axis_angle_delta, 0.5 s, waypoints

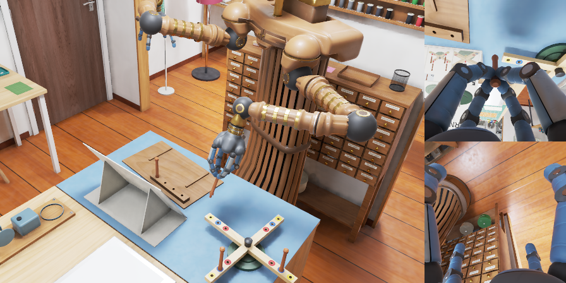R 321 -689 323, 1 0 -100, -78 -63 -1, 195, tips 0 -110 179, 109 0 179, 0 109 179, -109 0 179. L 554 380 200, 38 10 -92, -88 34 -32, 6, tips 0 14 177, 14 1 177, 0 -12 176, -12 0 177. Base. Camera 1245 1352 1204, -45 -68 -58, -85 52 5

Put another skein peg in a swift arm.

right position: 0.0 0.0 0.0; rotation: -0.29 -0.93 0.22 0.1
left position: -9.2 16.6 1.1; rotation: -0.36 0.66 0.66 21.3; gripper: 0.0; thumb: 0.0 -1.1 -0.7; index: -1.8 -0.1 -1.1; middle: 0.0 1.7 -1.1; ring: 1.8 0.0 -1.1
base: 0.0 0.0 0.0
